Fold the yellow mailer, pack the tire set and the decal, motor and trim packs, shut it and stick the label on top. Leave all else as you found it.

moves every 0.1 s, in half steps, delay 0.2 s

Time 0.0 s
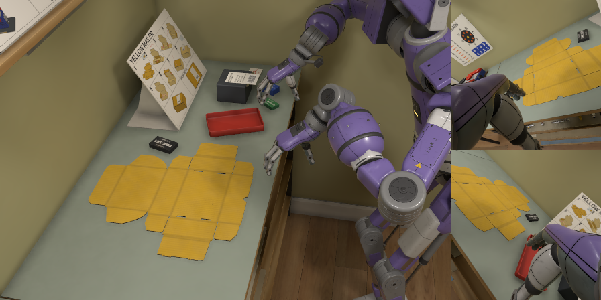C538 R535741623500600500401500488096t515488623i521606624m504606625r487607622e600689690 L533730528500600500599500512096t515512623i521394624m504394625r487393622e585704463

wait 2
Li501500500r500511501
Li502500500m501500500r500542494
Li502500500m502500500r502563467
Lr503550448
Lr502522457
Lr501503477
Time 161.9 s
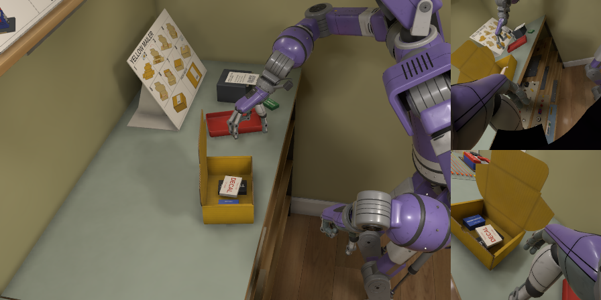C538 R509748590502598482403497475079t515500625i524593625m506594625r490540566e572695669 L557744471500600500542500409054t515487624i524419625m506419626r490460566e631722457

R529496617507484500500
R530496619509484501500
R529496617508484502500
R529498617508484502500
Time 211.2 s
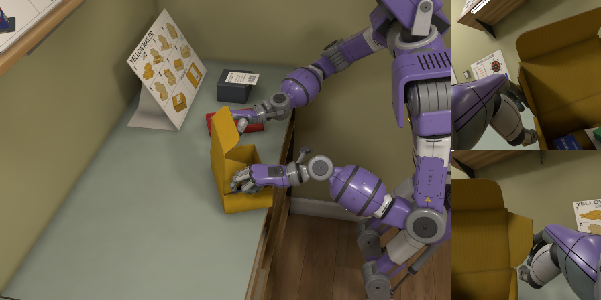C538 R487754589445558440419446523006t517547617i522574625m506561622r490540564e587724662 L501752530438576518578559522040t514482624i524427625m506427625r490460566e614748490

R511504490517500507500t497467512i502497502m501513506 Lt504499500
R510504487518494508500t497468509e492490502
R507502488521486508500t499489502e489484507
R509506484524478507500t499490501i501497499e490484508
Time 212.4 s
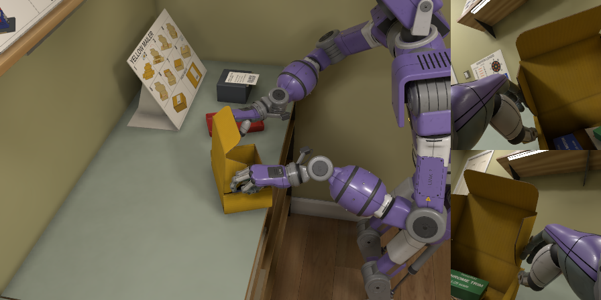C538 R490754586448569449428433483021t514532622i524567625m507569625r490540566e583718665 L501752530438576518578559522038t515479624i524427625m506427625r490460566e614748490

Rt502474503 Li500501500
Rt503473503i500502501 L500500504
Rt503472503i500503501 L499494509501500503500
Rt503471502 L501496510500498507500t502500500
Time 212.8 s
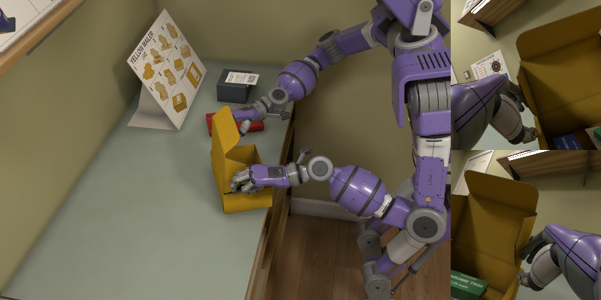C538 R490754586448569449428433483021t514532623i524567625m507569625r490540566e583718665 L501752530438576518578559522038t515479624i524426626m506427625r490460566e614748490

R506514494501498498500t503470502i501504501 L501502510500498507500t498501500
Rt502469502 L500510507501500505500t497501500i501500499
Rt501468501i501504501 L500514504i501501499
L498516503t497502500
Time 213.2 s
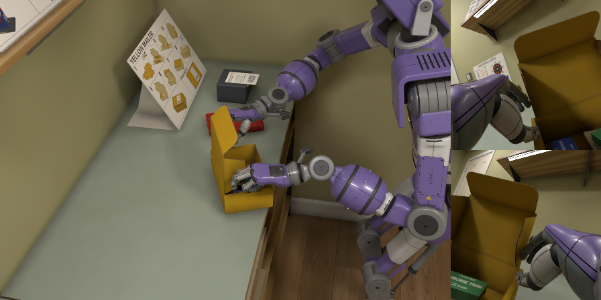C538 R490753586448568449428432483024t516530624i524567625m507569625r490540566e583717665 L502752531435574517575562523037t517479624i523426626m506427625r490460566e616749493

Rt501468500i501505500 Lt497504501
Rt500467500 Lt496506501i501502500
Rt500466500i501505500 L497510501t496508501
Rt500466500 Lt496510501i501503500
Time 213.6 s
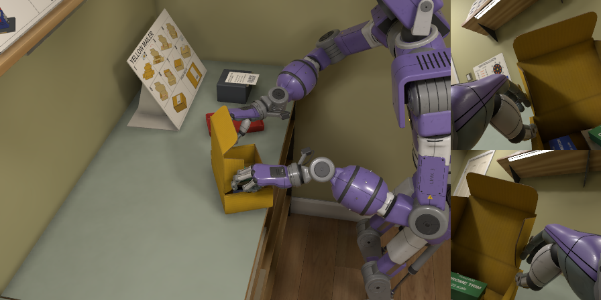C538 R490753586447568449429432483025t516528624i524568625m507569625r490540566e583717665 L502753532434573518575562523033t517474623i524426625m506427625r490460566e617749494

Rt500465500 Lt496511502
Rt499464499i501505501 Lt495512502
R508514493500500496500t499461498i500508501m500504500 Lt495513502
R512500491504510489500t499459497i500512501m500506500 L498510499500500493500t495514501
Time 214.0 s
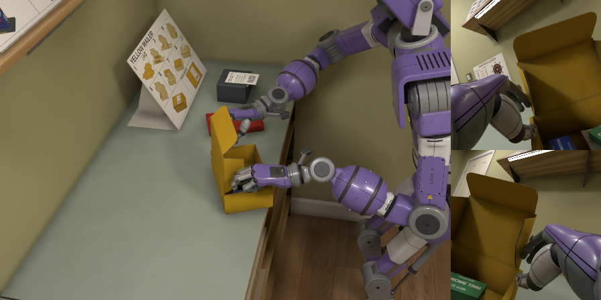C538 R490753586447568449429432483026t516528624i524569625m507569625r490540566e583717665 L502753532434573518575562523032t517474623i524427625m506427625r490460566e617749494

R516490496508522482500i501512501 L501510498500500488500t494516501
R507486516509522480500t500483500i501504500 L501508498499500490500t494517501
R494486538506514485500t500497500i501499500 Lt494518501
R473478549500498488500t499505500i500496500 Lt494519501i500499500
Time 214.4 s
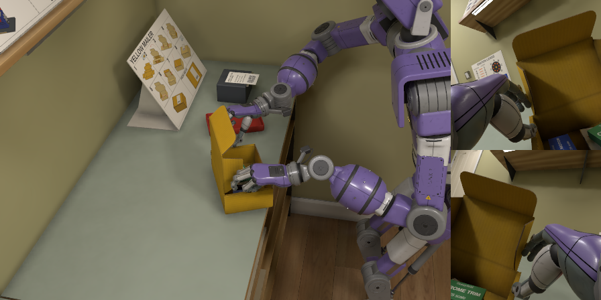C538 R491750586448574457422438489052t515510625i523579626m507575625r490540566e579711667 L502753532437576518577559523031t516474624i524428625m506427625r490460566e616749493

R459468550495482488500t499508500 Lt493520501i500499500
R455468534491468483500t500509500 Lt493521501
R457472514486460480500t500507499i500495499m500496499r500500499 Lt494521500i501498500
R458472501484458479500t500501500i500500499m499500500r499500500 Lt494522500
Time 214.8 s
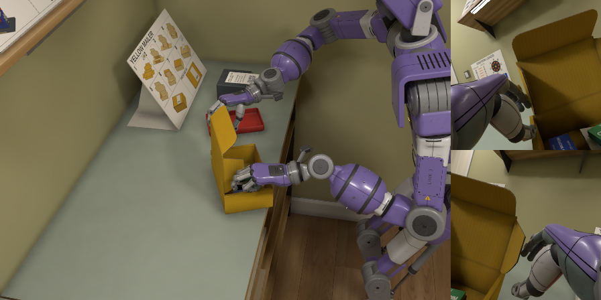C538 R486745595458578453417446484048t515512625i524575626m507575626r490540566e578701671 L502753532438576518578559522032t516475624i523429625m506427625r490460566e615749492

R458474501484456477500t500501500i500501500r499500500 Lt494523500
R459474499485456478500t500502500m500502500r500500501 Lt494523500i501497500
R463476497485458478500r501500500 Lt494523500i501497501
R479482481490468482500 Lt494524500
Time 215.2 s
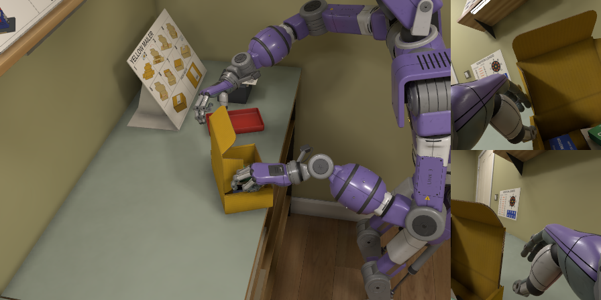C538 R478739596488575436418456464044t515516625i524575625m506575625r489540566e567691667 L502752532438576518578559522034t515476624i524428625m506427625r490460566e615749492

R495486460492476486500 Lt494524500
R511494449495486493500 Lt494525499
R522500446 Li500497500
R529502450
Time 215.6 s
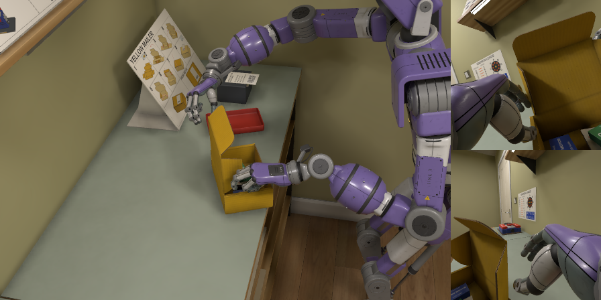C538 R475735590511570430423462449042t515518624i524575626m506575625r490540566e556690652 L502752532437576518578559522035t515477624i524427626m506427625r490460566e615749492

R531502455501500503500 Lt495524500
R535504472498500508500t501500500
R539508493496500514500 Lt496523500
R539512504496500519500
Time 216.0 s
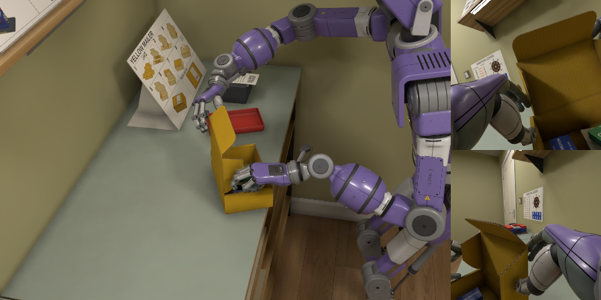C538 R481735580511570430423461449041t513519624i524575626m506575625r490540566e556689653 L502752532437576518578559522037t514479623i523427625m506427625r490460566e615749492

R534516506496500523500t503499500 Lt496522500
R530520504495500525500 Lt496520500i501498501
R530524504494498526500 Lt497520500
R527526504492498525500 Lt496519500i502498501
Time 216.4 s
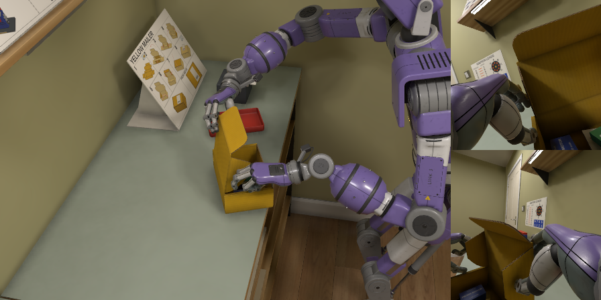C538 R488737580502570428429451450042t514519624i524576626m506575625r490540566e563694661 L502752532438576518578559522038t514480624i523427625m506427625r490460566e615749492

R526528503493500524500
R524532502495500525500t502499501i500495499
R521532503495500525500i500494499 Lt496520500i502495500
R515528502496500519500i500493499
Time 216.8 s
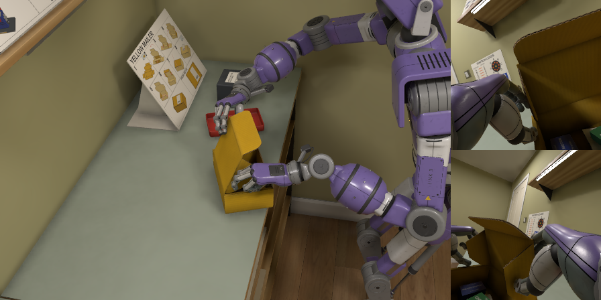C538 R494742581488565425441435452044t515518624i524579626m506575625r490540566e571704664 L502752532438576518578558523036t515479624i523429626m506427625r490460566e615749492

Ri500493499
Ri499491499 Lt496519500
Rt501501500
R500508500i499491499
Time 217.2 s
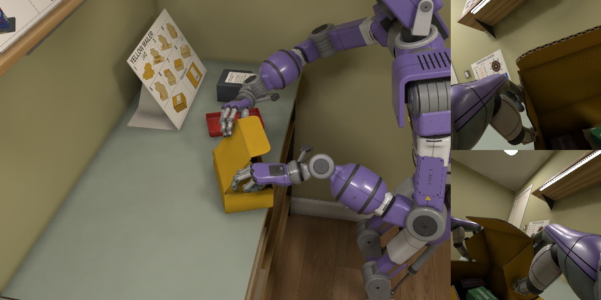C538 R496745581481562424449427454045t516517625i525579625m506575625r490540566e576711664 L502752532438576518578558522037t515479623i524427625m506427625r490460566e615749492

Rt500501500i499491499
R499508497i499490499 L498514499 B500499500
R499508495 L498514496t497518501 B500497501
R500508493t500502499i499490499 L497514494 B500495501
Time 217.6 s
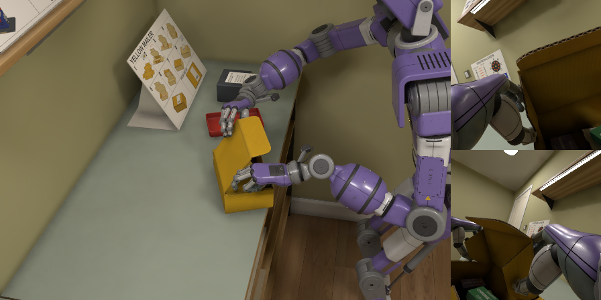C538 R496745581481562424449427454044t516517625i524578625m506575625r490540566e576711664 L502752532438576518578558522037t515479623i524427625m506427625r490460566e615749492

R499508490 L496514491501502498500i500498500 B501493502
R498506487t500504499 L498514487t497517501 B501491502
R497506485500502500500 L496514484 B500489503
R498506483 L496516484i499502500 B500488503
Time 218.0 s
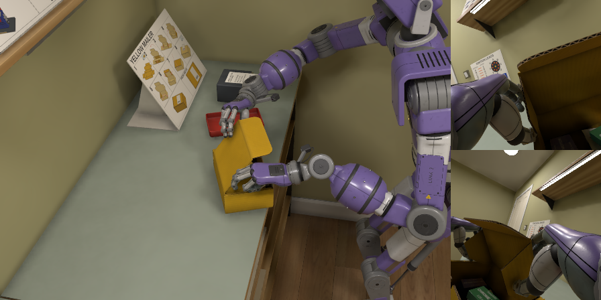C538 R496745581481562424449427454044t515516624i524575625m506575625r490540566e575712665 L502752532438576519578558522039t514479623i525424626m506427625r490460566e615748492

R499506481t500504500 L497516482498500499500t498516501i499503500 B501487503
R498506480501502498500t501504500i499492499 L497514477t499517501 B501486504
R499506478t501505500 L495514476501502498500i500503500 B501485504
R499506478 L495516476 B501484504
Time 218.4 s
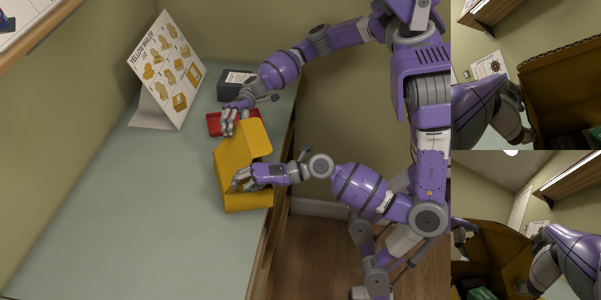C538 R496745581481562424449427454043t515517624i524575625m506575625r490540566e574713668 L502752532438576518578558522038t514479623i524425626m506427625r490460566e616747493

R498504476502502501500 L495516474t499516501 B501483504
R498504476i499493499 L494516475498500499500e501488478 B500483504
R498504476500502500500 L495516476t500516501e502488476 B500484504
R497504477 L495516476500502500500i500502499e504490481 B501484504
